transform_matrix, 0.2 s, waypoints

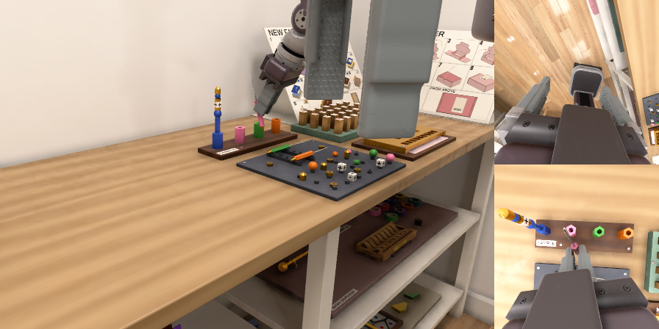R 386 -513 94, 35 -33 -88, -64 -77 4, 11. L 470 198 254, 0 0 -100, 0 -100 0, 94. Base. Camera 576 457 303, -15 -93 -33, -99 15 3
right matrix: 0.685 -0.640 0.347 0.386 -0.550 -0.767 -0.330 -0.513 0.478 0.035 -0.878 0.094; gripper: 0.011
left matrix: 1.000 0.000 -0.002 0.470 0.000 -1.000 0.001 0.198 -0.002 -0.001 -1.000 0.254; gripper: 0.094
base: 0.000 0.000 0.000

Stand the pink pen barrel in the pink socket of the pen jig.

right matrix: 0.705 -0.548 0.451 0.395 -0.428 -0.835 -0.346 -0.521 0.566 0.051 -0.823 0.098; gripper: 0.008
left matrix: 1.000 0.000 -0.001 0.470 0.000 -1.000 0.000 0.197 -0.001 0.000 -1.000 0.254
